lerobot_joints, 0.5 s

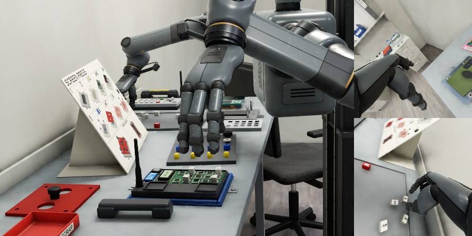R joints 62 85 -79 56 147 -67 -83, 552 -547 47, 1 3 -100, 60 80 3, 15, tips 17 25 124, 25 68 124, 6 44 75, -13 40 67. L joints -42 61 64 134 53 -105 61, 283 597 248, -2 2 -100, -39 -92 -1, 96, tips 17 13 122, 29 -106 123, 6 -107 125, -18 -107 121. Torso joints 636. Base. Camera 297 1381 460, 4 -97 -23, -100 -2 -6
{"right_j1.pos": 62.4, "right_j2.pos": 84.6, "right_j3.pos": -79.3, "right_j4.pos": 56.4, "right_j5.pos": 147.0, "right_j6.pos": -67.3, "right_j7.pos": -83.0, "right_grip.pos": 15, "right_thumb_x.pos": 16.5, "right_thumb_y.pos": 24.6, "right_thumb_z.pos": 123.6, "right_index_x.pos": 25.5, "right_index_y.pos": 68.5, "right_index_z.pos": 124.5, "right_middle_x.pos": 5.6, "right_middle_y.pos": 43.5, "right_middle_z.pos": 75.2, "right_ring_x.pos": -13.1, "right_ring_y.pos": 40.2, "right_ring_z.pos": 66.7, "left_j1.pos": -41.8, "left_j2.pos": 60.8, "left_j3.pos": 64.3, "left_j4.pos": 133.7, "left_j5.pos": 52.8, "left_j6.pos": -105.5, "left_j7.pos": 61.3, "left_grip.pos": 100, "left_thumb_x.pos": 16.9, "left_thumb_y.pos": 12.6, "left_thumb_z.pos": 122.0, "left_index_x.pos": 29.1, "left_index_y.pos": -106.0, "left_index_z.pos": 123.5, "left_middle_x.pos": 5.6, "left_middle_y.pos": -106.9, "left_middle_z.pos": 124.6, "left_ring_x.pos": -18.0, "left_ring_y.pos": -107.0, "left_ring_z.pos": 121.0, "t1.pos": 636.5, "forward.pos": 0.0, "left.pos": 0.0, "turn_left.pos": 0.0}

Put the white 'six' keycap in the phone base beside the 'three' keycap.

{"right_j1.pos": 60.0, "right_j2.pos": 84.0, "right_j3.pos": -78.9, "right_j4.pos": 57.4, "right_j5.pos": 147.6, "right_j6.pos": -65.0, "right_j7.pos": -84.2, "right_grip.pos": 15, "right_thumb_x.pos": 16.6, "right_thumb_y.pos": 24.6, "right_thumb_z.pos": 123.5, "right_index_x.pos": 25.1, "right_index_y.pos": 68.5, "right_index_z.pos": 124.5, "right_middle_x.pos": 5.6, "right_middle_y.pos": 43.5, "right_middle_z.pos": 75.3, "right_ring_x.pos": -13.1, "right_ring_y.pos": 40.2, "right_ring_z.pos": 66.8, "left_j1.pos": -41.8, "left_j2.pos": 60.7, "left_j3.pos": 64.3, "left_j4.pos": 133.7, "left_j5.pos": 52.8, "left_j6.pos": -105.5, "left_j7.pos": 61.3, "left_grip.pos": 100, "left_thumb_x.pos": 16.8, "left_thumb_y.pos": 12.6, "left_thumb_z.pos": 122.0, "left_index_x.pos": 29.1, "left_index_y.pos": -106.0, "left_index_z.pos": 123.5, "left_middle_x.pos": 5.6, "left_middle_y.pos": -106.9, "left_middle_z.pos": 124.6, "left_ring_x.pos": -18.0, "left_ring_y.pos": -107.0, "left_ring_z.pos": 121.0, "t1.pos": 636.5, "forward.pos": 0.0, "left.pos": 0.0, "turn_left.pos": 0.0}
